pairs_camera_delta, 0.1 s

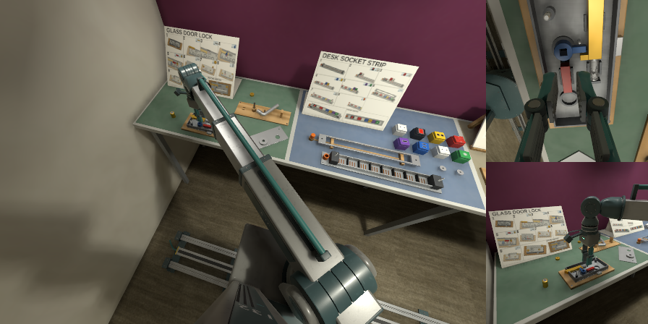R -204 -221 915, 0 50 87, 34 -81 47, 19. Camera 1642, 0 -50 -86

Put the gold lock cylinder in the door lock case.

position x=-59 y=-31 z=+1 rotation rx=+0.0 ry=+4.5 rz=+7.8
